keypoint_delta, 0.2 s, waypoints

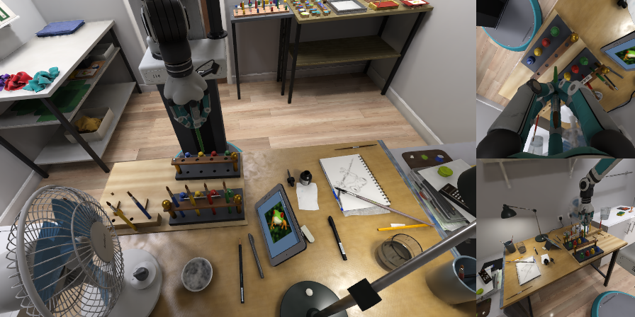R -150 393 478, -1 100 0, -17 0 -99, 4, tips 0 -10 146, 10 -4 147, 6 8 146, -6 7 147, -9 -3 147. Base. Camera 668, -5 76 65, 100 7 0

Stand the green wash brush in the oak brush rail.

R544514510495500511510500492t500518488i472510478m485479481r517477478l527509479 B500500500
